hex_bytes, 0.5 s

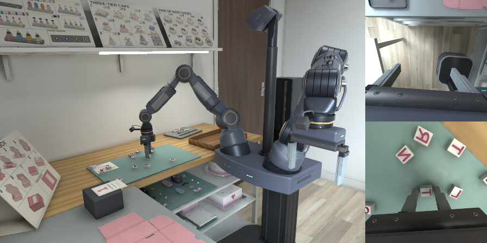R -215 510 1357, 0 100 0, 14 0 99, 36. L 324 287 598, 0 100 0, -58 0 82, 110. Base. Camera 1339, -1 23 97, 100 4 0

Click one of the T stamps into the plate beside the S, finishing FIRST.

7F87FF801800800800FFF800800800800800800000800800800
